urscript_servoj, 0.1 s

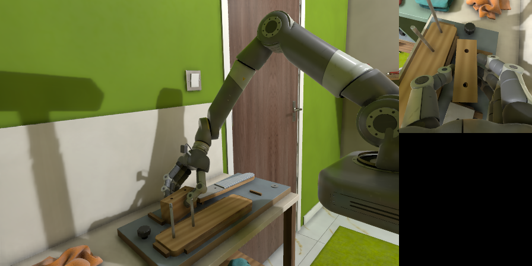R joints 1 44 16 105 32 56 -57, 533 292 77, -19 67 -72, 96 27 0, 38, tips 0 -31 175, 30 30 178, 0 30 178, -30 30 178. Torso joints 717. Camera -69 685 426, 76 -62 -18, -64 -77 -6
servoj([0.0229, 0.7662, 0.2789, 1.8278, 0.5612, 0.9776, -0.9970])
rq_move(191)
set_thumb([0.000, -0.031, 0.175])
set_index([0.030, 0.030, 0.178])
set_middle([0.000, 0.030, 0.178])
set_ring([-0.030, 0.030, 0.178])
set_torso([0.717])

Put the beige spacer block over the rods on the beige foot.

servoj([0.0202, 0.7431, 0.2805, 1.8379, 0.5628, 0.9828, -0.9846])
rq_move(215)
set_thumb([0.000, -0.009, 0.168])
set_index([0.030, 0.019, 0.175])
set_middle([0.000, 0.018, 0.175])
set_ring([-0.030, 0.018, 0.175])
